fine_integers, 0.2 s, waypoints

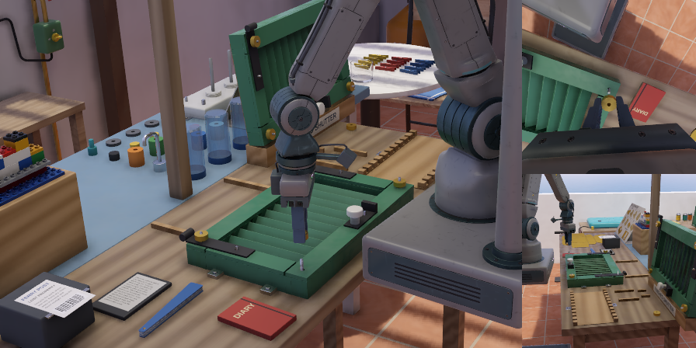R 253 282 901, 0 0 -100, -50 87 0, 24. Base. Camera -571 1359 1608, 59 -70 -40, -78 -62 -6
25285,28212,90107,8086,-30352,64,2421,0,0,0

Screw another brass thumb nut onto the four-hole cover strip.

25285,28212,89507,8020,-30354,79,0,7,1,5
